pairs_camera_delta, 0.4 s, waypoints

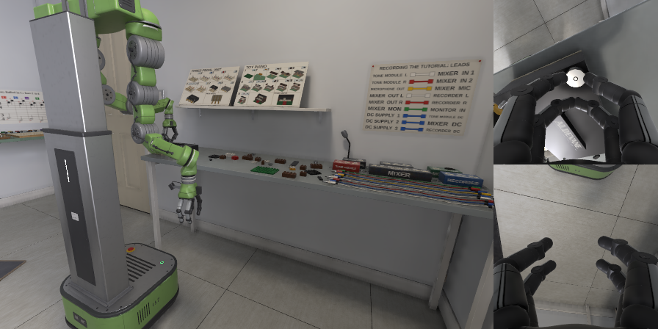R -237 216 959, -2 97 24, 23 -23 94, 60, tips 18 -38 147, 18 38 147, -18 38 147, -18 -38 147. L -550 -177 1652, 2 98 19, 78 -13 61, 19, tips 19 17 146, 18 -18 146, -18 -6 141, -18 4 141. Base. Camera 1107, 2 -97 -24

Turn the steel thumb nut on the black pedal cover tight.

R: position x=+0 y=+0 z=+0 rotation rx=+0.1 ry=+0.0 rz=-0.1 thumb thumb_x=+0 thumb_y=+0 thumb_z=+0 index index_x=+0 index_y=+0 index_z=+0 middle middle_x=+0 middle_y=+0 middle_z=+0 ring ring_x=+0 ring_y=+0 ring_z=+0 | L: position x=-2 y=-3 z=-2 rotation rx=-0.2 ry=+5.3 rz=+1.4 grip=-15 thumb thumb_x=-1 thumb_y=-28 thumb_z=-15 index index_x=+0 index_y=+40 index_z=-24 middle middle_x=+0 middle_y=+26 middle_z=-16 ring ring_x=+0 ring_y=-25 ring_z=-16 | base forward=+0 left=+0 turn_left=+0.0
